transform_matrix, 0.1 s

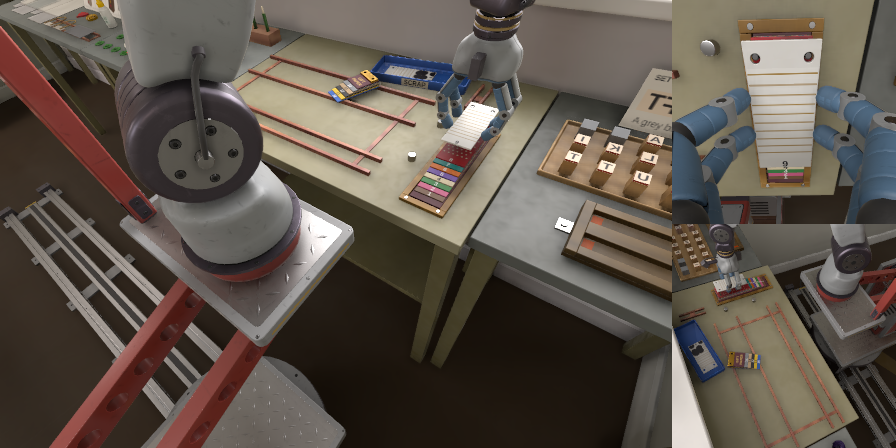R 697 -175 851, 0 0 -100, 0 -100 0, 52, tips 19 -34 147, 18 34 147, -18 34 146, -18 -34 147. Base. Camera 174 -321 1225, 43 44 -78, 60 -79 -11
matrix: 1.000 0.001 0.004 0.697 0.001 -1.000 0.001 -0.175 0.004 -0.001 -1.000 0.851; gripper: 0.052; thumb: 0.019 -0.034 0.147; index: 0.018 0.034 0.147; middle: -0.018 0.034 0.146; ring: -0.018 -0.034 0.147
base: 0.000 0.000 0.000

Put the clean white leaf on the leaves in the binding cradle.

matrix: 1.000 0.001 0.005 0.697 0.001 -1.000 0.001 -0.175 0.005 -0.001 -1.000 0.849; gripper: 0.037; thumb: 0.019 -0.033 0.146; index: 0.018 0.031 0.147; middle: -0.018 0.032 0.146; ring: -0.018 -0.032 0.147
